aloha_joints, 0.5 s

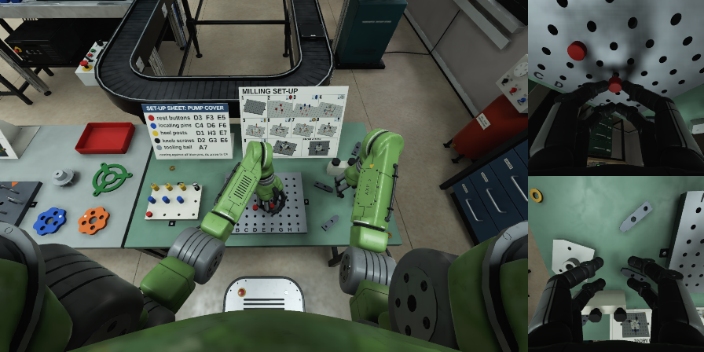R joints 16 -24 66 67 127 138 21, 438 -300 121, 0 0 -100, 0 100 0, 34, tips 18 -25 146, 18 25 147, -18 25 147, -18 -25 147. L joints -25 -9 55 48 153 127 -67, 401 -41 58, -26 -22 -94, 64 -76 0, 15, tips 19 14 146, 18 -17 146, -18 -6 145, -18 6 145. Torso joints 832. Base. Head 0 60. Camera 100 -1 812, 50 0 -87, 0 -100 0
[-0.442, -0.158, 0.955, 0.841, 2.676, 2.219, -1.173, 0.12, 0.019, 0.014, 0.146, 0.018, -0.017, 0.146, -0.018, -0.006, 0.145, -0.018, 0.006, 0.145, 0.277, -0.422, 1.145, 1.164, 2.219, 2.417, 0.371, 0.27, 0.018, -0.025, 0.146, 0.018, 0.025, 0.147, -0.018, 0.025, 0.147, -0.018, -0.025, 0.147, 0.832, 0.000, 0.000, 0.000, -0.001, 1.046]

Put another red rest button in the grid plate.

[-0.444, -0.145, 0.935, 0.835, 2.689, 2.198, -1.162, 0.00, 0.019, 0.008, 0.144, 0.017, -0.009, 0.143, -0.018, 0.001, 0.142, -0.018, -0.001, 0.142, 0.277, -0.422, 1.146, 1.164, 2.219, 2.417, 0.371, 0.27, 0.018, -0.025, 0.146, 0.018, 0.025, 0.147, -0.018, 0.025, 0.147, -0.018, -0.025, 0.147, 0.832, 0.000, 0.000, 0.000, -0.001, 1.045]
